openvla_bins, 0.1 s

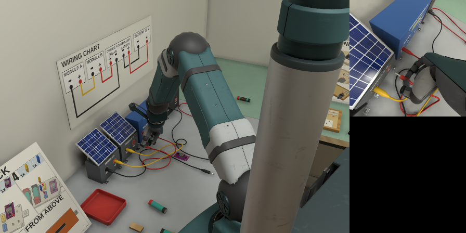R -114 120 1237, -44 87 24, 40 -5 91, 0, tips 18 35 107, 19 54 108, 7 45 63. Base. Camera 811, 0 -84 -54

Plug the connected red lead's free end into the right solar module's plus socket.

126 127 129 128 126 126 0 128 128 128 128 128 128 128 128 128 128 128 128
